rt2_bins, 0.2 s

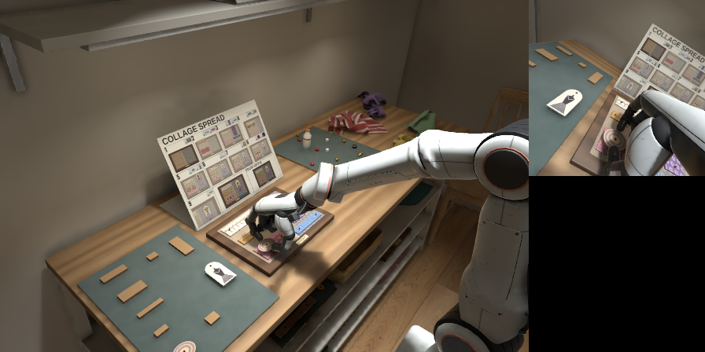R 587 -21 39, 3 12 -99, 100 2 3, 20, tips 24 38 155, 24 93 157, 9 64 89, -14 60 79, -31 60 72. Base. Camera 76 600 790, 54 -64 -54, -75 -66 3

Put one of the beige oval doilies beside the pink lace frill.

0 128 128 127 131 127 129 247 128 128 128 128 128 128 128 128 128 128 128 128 128 128 128 128 128 128
